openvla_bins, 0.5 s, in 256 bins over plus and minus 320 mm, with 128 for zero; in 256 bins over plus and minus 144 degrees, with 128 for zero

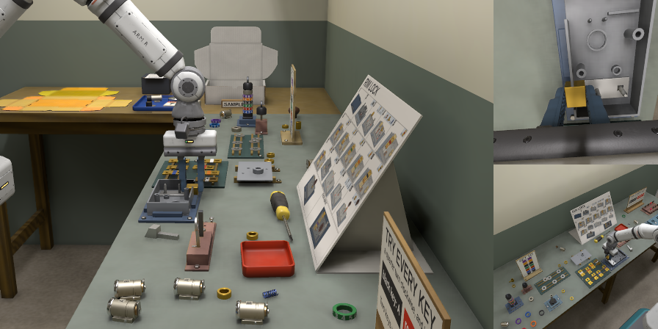R -120 47 1296, 1 96 28, -100 1 1, 26. Base. Camera 452, 0 -96 -29

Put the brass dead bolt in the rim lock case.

128 128 128 128 128 128 94 128 128 128
